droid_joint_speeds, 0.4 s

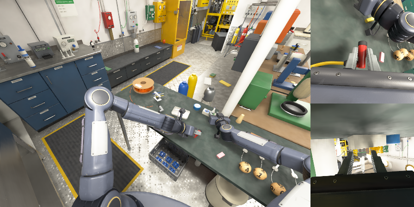R joints 39 62 46 93 6 -32 112, 713 -227 47, 94 12 -33, -13 99 0, 39. L joints 8 52 39 107 63 -4 98, 499 -108 75, 35 -75 -56, -53 -65 54, 20. Torso joints 531. Base. Camera 55 20 652, 72 19 -67, 25 -97 0

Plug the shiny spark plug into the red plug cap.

[-0.05, 0.07, -0.02, -0.11, -0.01, 0.01, -0.01, 0.65, -0.01, 0.00, -0.01, 0.00, 0.00, 0.01, 0.00, 1.00, 0.000, 0.000, 0.000, 0.000]
